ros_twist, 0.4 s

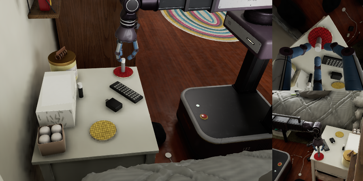R 695 55 88, 8 -4 -100, -34 94 -7, 36, tips 0 -26 147, 22 13 146, -23 13 147. Camera 827 978 648, -16 -76 -63, -98 17 5

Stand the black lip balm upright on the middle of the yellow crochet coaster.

twist: {linear: {x: 0.007, y: 0.012, z: 0.003}, angular: {x: 0.01, y: -0.02, z: 0.01}}
gripper: {position: 0.037}
thumb: {thumb_x: 0.000, thumb_y: 0.000, thumb_z: 0.000}
index: {index_x: 0.000, index_y: 0.000, index_z: 0.000}
middle: {middle_x: 0.000, middle_y: 0.000, middle_z: 0.000}
